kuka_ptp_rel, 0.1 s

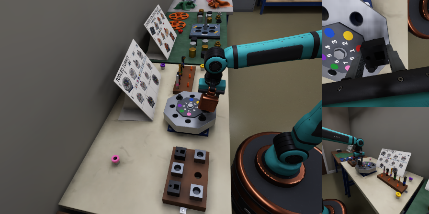R joints -1 -14 116 0 78 -87, 506 8 933, 0 0 -100, -100 3 0, 44. Camera 557 710 1573, 19 -70 -69, -98 -19 -7

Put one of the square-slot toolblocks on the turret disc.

PTP_REL {A1 0.00, A2 0.02, A3 0.19, A4 0.00, A5 -0.20, A6 0.00}
GRIP(32.5)
